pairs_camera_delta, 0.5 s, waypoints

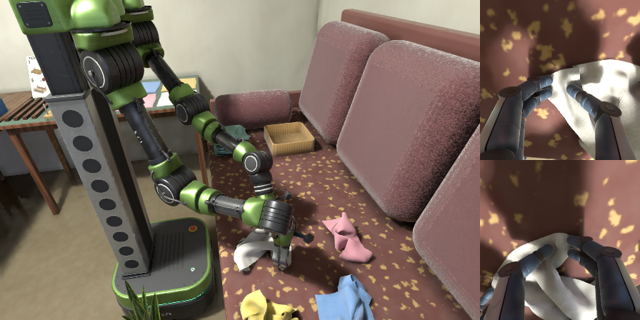R 135 299 877, 7 86 51, -40 49 -77, 21, tips 0 -19 145, 12 19 146, -12 18 146. L 108 223 995, 20 77 60, 9 60 -80, 21, tips 0 19 145, 12 -19 147, -12 -19 147. Base. Camera 1454, -5 -84 -55

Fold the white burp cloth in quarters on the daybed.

R: position x=+3 y=-2 z=+8 rotation rx=-0.2 ry=-0.1 rz=+0.2 grip=-15 thumb thumb_x=+0 thumb_y=+7 thumb_z=+1 index index_x=+0 index_y=-8 index_z=+0 middle middle_x=+0 middle_y=-8 middle_z=+0 | L: position x=+1 y=+6 z=-4 rotation rx=+0.5 ry=-0.2 rz=+0.1 grip=-17 thumb thumb_x=+0 thumb_y=-8 thumb_z=+0 index index_x=+0 index_y=+10 index_z=+0 middle middle_x=+0 middle_y=+9 middle_z=+0 | base forward=+0 left=+0 turn_left=+0.0
